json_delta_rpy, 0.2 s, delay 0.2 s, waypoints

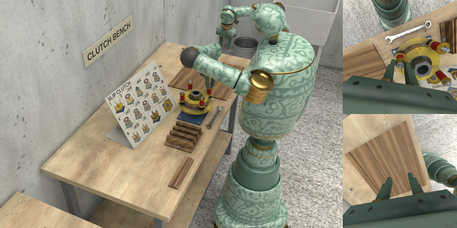R 369 -390 216, 0 0 -100, -98 20 0, 43. L 337 -42 159, 0 0 -100, 56 83 0, 25. Base. Camera -143 1514 1273, 32 -70 -63, -91 -41 -1

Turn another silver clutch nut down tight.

{"right": {"position": {"x": -0.2, "y": 0.1, "z": 0.4}, "rotation": {"roll": -0.1, "pitch": 0.1, "yaw": 0.1}}, "left": {"position": {"x": 0.0, "y": 0.7, "z": -0.3}, "rotation": {"roll": -0.1, "pitch": 0.3, "yaw": 44.8}}, "base": {"forward": 0.3, "left": 0.1, "turn_left": 0.0}}
